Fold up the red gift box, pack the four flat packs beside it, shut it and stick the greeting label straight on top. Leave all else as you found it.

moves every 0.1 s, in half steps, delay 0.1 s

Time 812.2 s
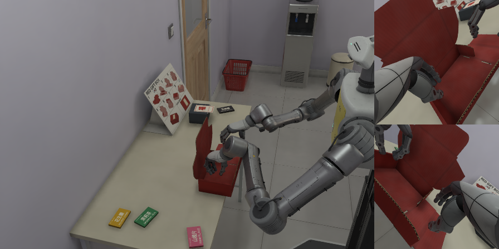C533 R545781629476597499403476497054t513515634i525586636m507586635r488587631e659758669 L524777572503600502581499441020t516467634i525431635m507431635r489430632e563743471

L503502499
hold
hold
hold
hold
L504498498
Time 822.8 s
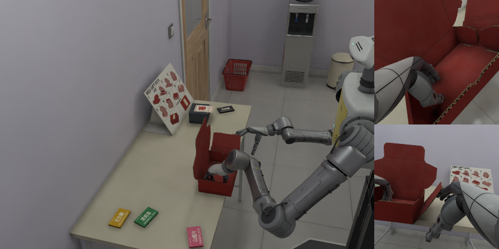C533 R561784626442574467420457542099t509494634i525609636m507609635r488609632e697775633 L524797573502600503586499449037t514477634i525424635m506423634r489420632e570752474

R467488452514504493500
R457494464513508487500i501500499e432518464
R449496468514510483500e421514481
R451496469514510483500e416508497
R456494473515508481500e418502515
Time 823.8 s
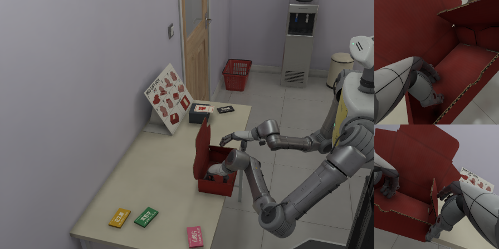C533 R544781612463593499413466535099t509494634i522610635m507609635r488609632e663780626 L524797573502600503586499449037t514477634i525424635m506423634r489420632e570752474

R487512484524488475500
R489512488522488474500i505499501
R498508499518476481500
R507504512512462489500i503497500
R511502519504454493500
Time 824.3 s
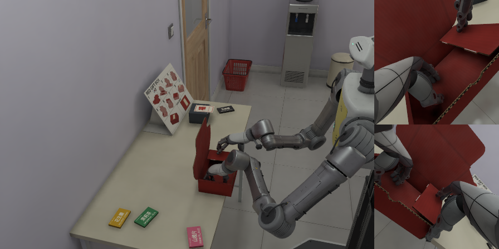C533 R543783610478596515404476515101t509494634i527611635m506610635r488609632e650777631 L524797573503600503586499449037t514477634i525424635m506423634r489420632e570752474

R513502521499456494500i500496500
R510502514498472496500
Ri498496501m500498500
hold
Rm500498501
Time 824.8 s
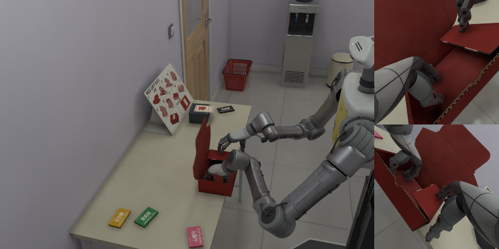C533 R545782614477597510403478491100t509494634i526610635m507610635r488609632e653772645 L524797573502600503586499449037t514477634i525424635m506423634r489420632e570752473

R502504501499496497500i499494501m500497501r500499500
R499504509498480496500t501503500i499492501m500494501r500495500e501478546
R494504516497462498500t501507500i499490501m500491500r500492500
R492504519497454498500t502509500i500488501m500489500r500490500
R493504517497454498500t501509500i500488500m500488500r500490500
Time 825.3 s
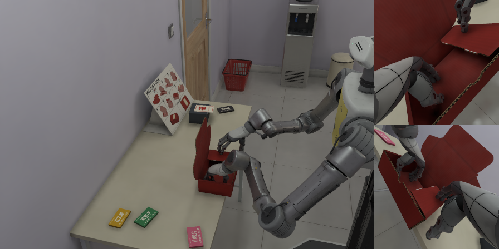C533 R544782615476597506406478473088t510499634i525602635m506605635r488603632e653768654 L525797573502600503586499449037t514477634i525424635m507423634r489420632e570752474

R491502513495454497500t501509500i500489500m500488500r500490500
R492504509495456497500t502509500i500490500m501488500r500490500
R491504506496456495500t501509500i500490500m501488500r500489500
R491502506494458494500t501509500i500489500m501488500r500489500
R489502505493460496500t501509500i500494500m500488500r500495500
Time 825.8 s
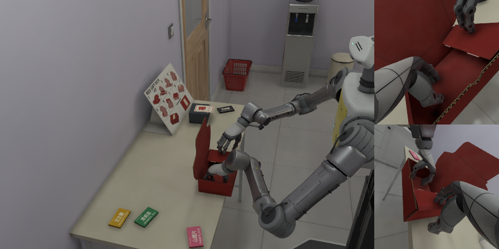C533 R541782617478597494424479438058t512513634i525586636m506590635r488586632e648752673 L525797573502600503586499449037t514477634i525424635m507423634r489420632e571752474

R489504502492460497500t502509500i500495500m500489500r500495500
R490506501491462499500t500503500i500496500m500495500
R491506499489462498500t501503500m501495500e462464513
R492506497489464498500t500504499i500497499m501499500e461478501
R490504493488466499500t501511498i499493499m500497500e461486491
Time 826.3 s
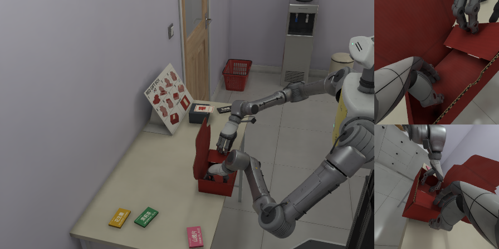C533 R539782617483597481451474417040t514522634i525578636m506580635r488579632e639737682 L525797573502600503586499449037t514477634i525424635m506423634r489420632e570752474

R490504493486472500500t501517496i499490498m500495499
R493502493486476500500t501512498i499493499m500496500r500494500
R494504494487478501500t499492502i501505501m500501501r500499500
R494504494487482501500t498487502i501508501 Lt500497500
R494506491490488501500t498487502i501508501r500503500
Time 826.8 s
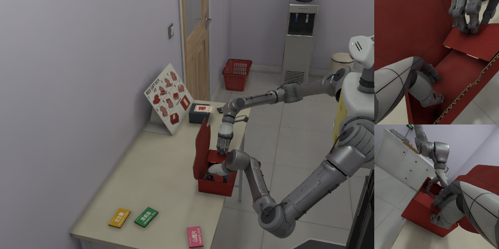C533 R537783615488593465472463411029t515530633i524575635m507577635r488576632e631737679 L524797573502600503586499449037t514477634i525424635m506423634r489420632e571752474

R497508491493492500500t499496500i500502500
R498506492i500499500
Ri500498500
Rt500501500
hold
R501502498503500499500t500501500i500498500r500498500
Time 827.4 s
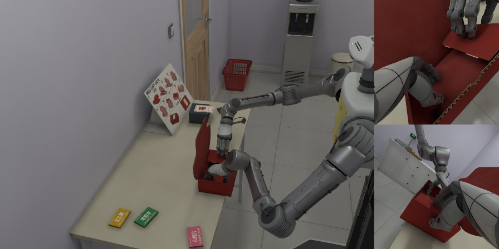C533 R536784613489591460477459412038t514523634i525578636m506578635r488578632e628738676 L524797573502600503586499449037t514477634i525424635m506423634r489420632e571752474

R499506494512496496500t501504500i500495500r500494500
R498512492523494494500i500494500
R497516491528496494500t499500500i500499500r500495500
R497518491528498494500t500507499i499497499m500498499
R497520493526500493500t500507499
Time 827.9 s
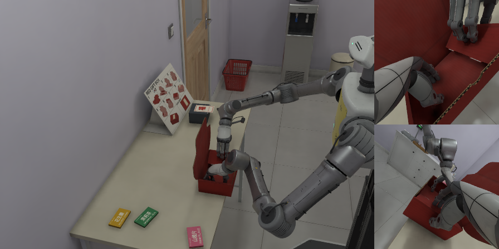C533 R536786613494597475478474406036t514524634i525575636m506578636r488572632e624735676 L524797573502600503586499449037t514477634i525424635m506423634r489420632e571752474

R499520494523500494500t500507499
R498522496519500496500t500505499 Lt500496500
R498520496517500497500t500506499i500497500m500498500r500499500
R499520497514500497500t500507499i500496500
R498518499514500497500t500508498i500496499m500498500r500498499
